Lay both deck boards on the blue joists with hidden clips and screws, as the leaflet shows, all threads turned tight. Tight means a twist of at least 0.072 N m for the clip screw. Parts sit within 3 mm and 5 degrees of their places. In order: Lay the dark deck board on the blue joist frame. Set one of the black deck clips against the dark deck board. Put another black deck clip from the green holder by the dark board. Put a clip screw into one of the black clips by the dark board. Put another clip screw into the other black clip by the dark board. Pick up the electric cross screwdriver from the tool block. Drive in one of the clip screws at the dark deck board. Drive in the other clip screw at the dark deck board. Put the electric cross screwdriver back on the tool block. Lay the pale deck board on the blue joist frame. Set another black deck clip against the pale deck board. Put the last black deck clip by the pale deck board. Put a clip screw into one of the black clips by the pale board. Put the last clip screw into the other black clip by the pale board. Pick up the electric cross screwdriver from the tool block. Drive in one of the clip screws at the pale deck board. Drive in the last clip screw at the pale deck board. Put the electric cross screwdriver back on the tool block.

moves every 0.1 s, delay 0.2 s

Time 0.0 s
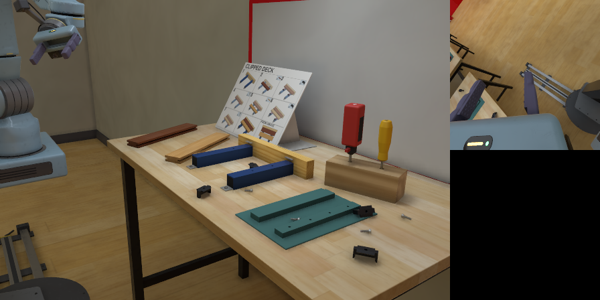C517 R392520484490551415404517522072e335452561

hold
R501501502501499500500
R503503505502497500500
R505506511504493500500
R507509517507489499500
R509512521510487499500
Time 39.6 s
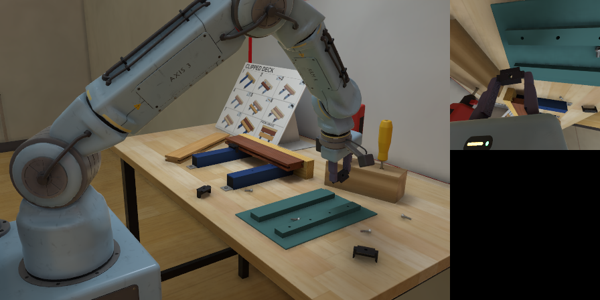C517 R563587472511597520425522437042e510489416

R486497517495485488500
R485497517495486488500
R486498517496486488500
R486498517496485488500
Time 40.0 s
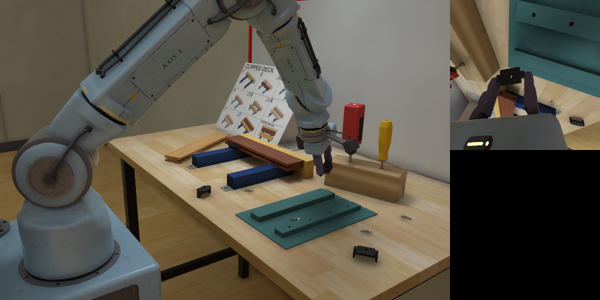C517 R556586480526595517448529419042e503483425

R486499518495485489500
R486500517495486489500
R488501515496488490500
R489501513497489491500
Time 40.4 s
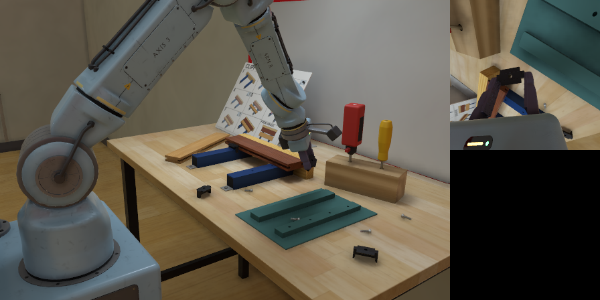C517 R550585487538591518473530408042e494479437

R491501511497490492500
R491501511497491493500
R492502510498493494500
R493502509498493494500
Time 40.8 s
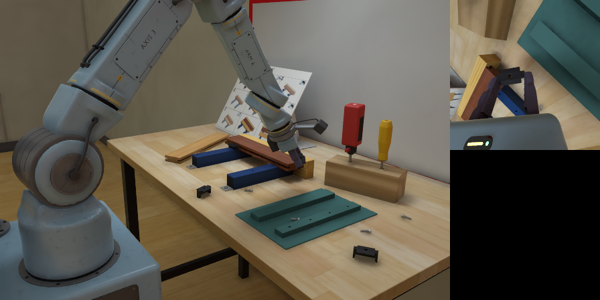C517 R546586492545587521490528404042e483477452

R493501509497493494500e466511537
R491501511497491492500e467514534
R489503513496488490500e460521540
R486504517496486488500e456527542
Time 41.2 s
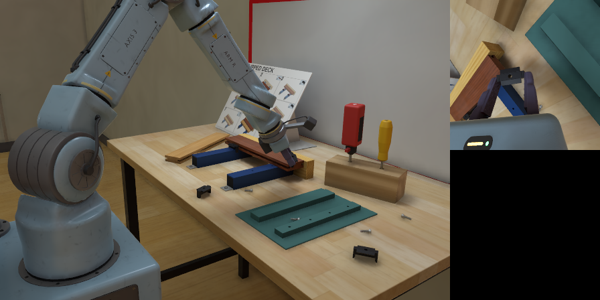C517 R542586497551583523505524403042e467481469

R486504518496485488500e458530538
R487505518495485488500
R486507518495485488500
R487508516496486489500
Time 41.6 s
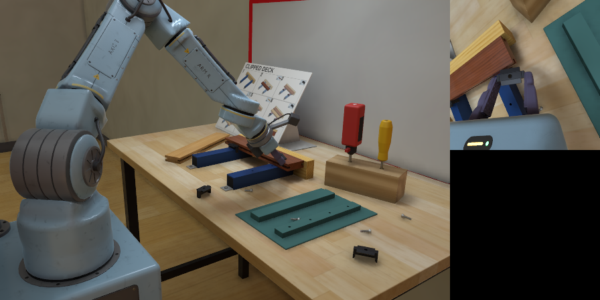C517 R537588504558575531530515406042e450491486

R487508515496487489500
R490507511497490491500
R494505507498493495500
R498502503499497498500
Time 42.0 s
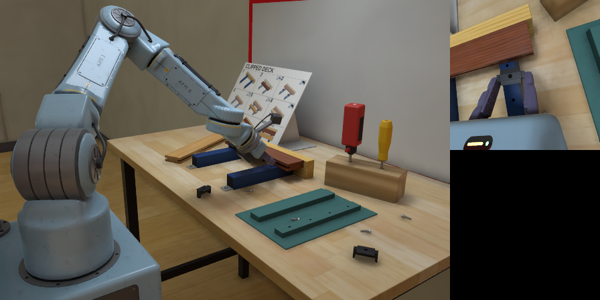C517 R531591511563567538550503413042e435505497

R499501502500499499500
hold
hold
R503501502
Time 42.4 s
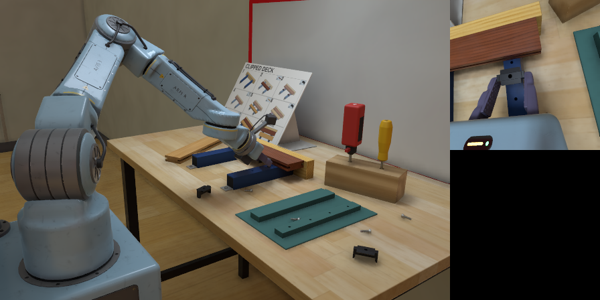C517 R530592513564566541554500416042e432509499

R505503506
R506505508
R505505508
R503505504
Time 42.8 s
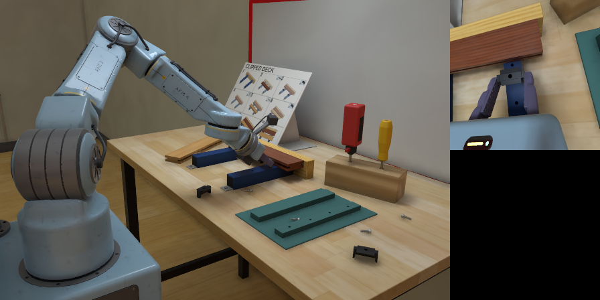C517 R531593514564566540554500416042e433510500

R502506502
R501507501
R502508501
R504506503
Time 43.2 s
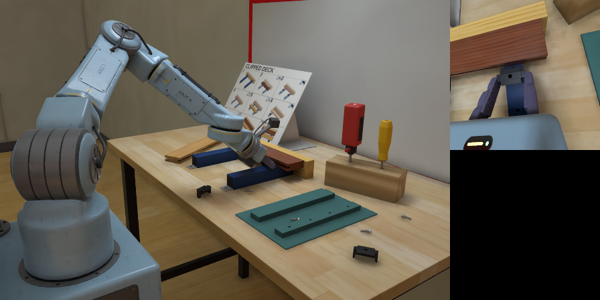C517 R533595516564566540554500416042e434513501

R507502505
R508502505
R506502505
R504502503
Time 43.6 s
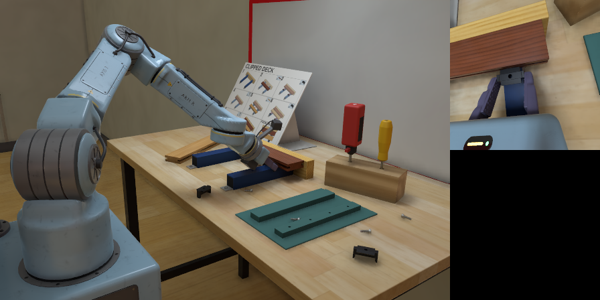C517 R535596517564565541554500416042e436515502

hold
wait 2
R501501500
R501500499500500501511
hold
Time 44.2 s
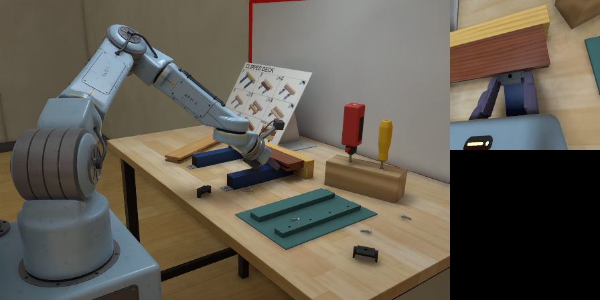C517 R536596518564565541554500416042e437515502

hold
hold
hold
R500500499
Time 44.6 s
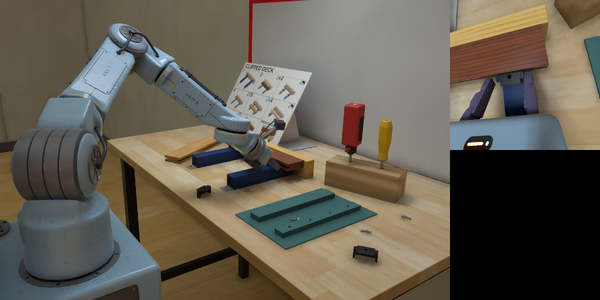C517 R536597518563566541554501416054e438514501

R501500497
R499497496
R495494495
R492488493
R492483492
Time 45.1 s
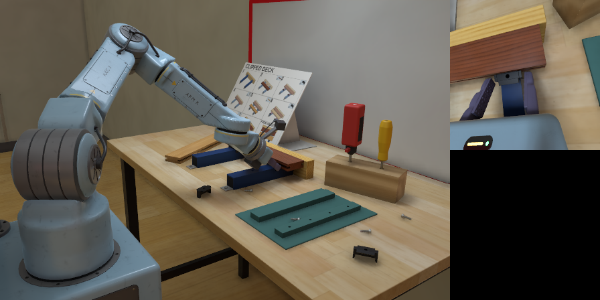C517 R536596517563566541554501416054e438514501

R494484494
R497489497
R499494499
R500498499
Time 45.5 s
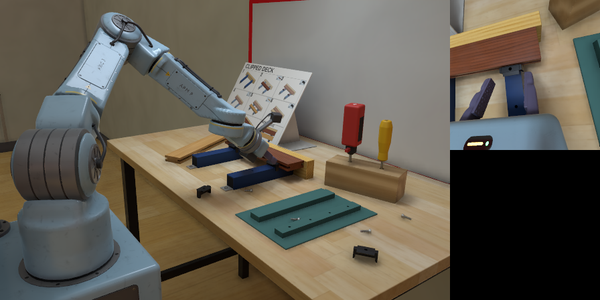C517 R533590514563566541554501416054e435508498

hold
hold
R499500499499501501467
R498501497497503503500
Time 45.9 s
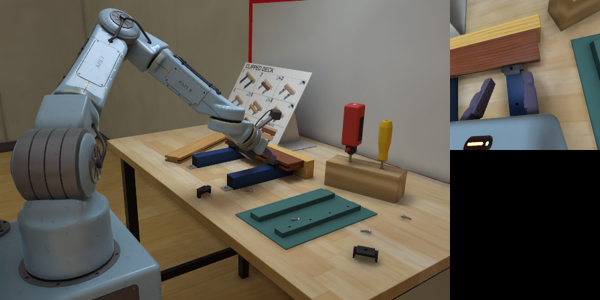C517 R533589514563566541554501416054e435506498

R497502495496506507500
R496502493494509510500
R496501492494509511500
R495501493495508510500
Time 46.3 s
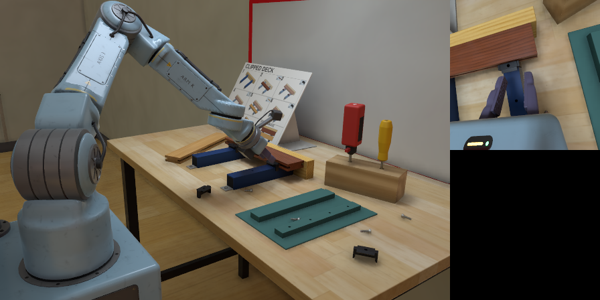C517 R532589512561572533548500412024e436502495

R496501494496507509500
R496501494497506508500
R498500495498505507500
R498499497498504506500
